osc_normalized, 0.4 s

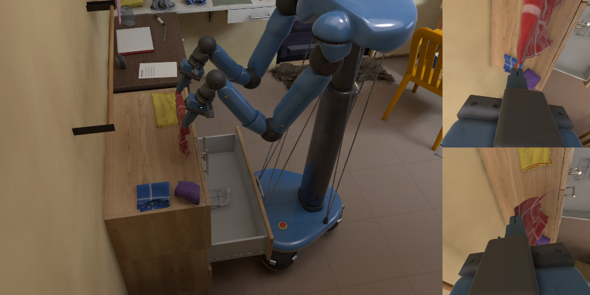R 563 -79 1077, 54 4 -84, -84 1 -54, 1. L 562 132 1065, 52 -2 -85, -85 -1 -52, 2. Base. Camera 643 1333 2124, -13 -70 -71, -98 17 1

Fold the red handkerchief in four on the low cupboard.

[-0.003, 0.000, 0.004, 0.000, 0.000, 0.000, 0.98, 0.000, 0.000, 0.000, 0.000, 0.000, 0.000, 0.99, 0.000, 0.000, 0.000]
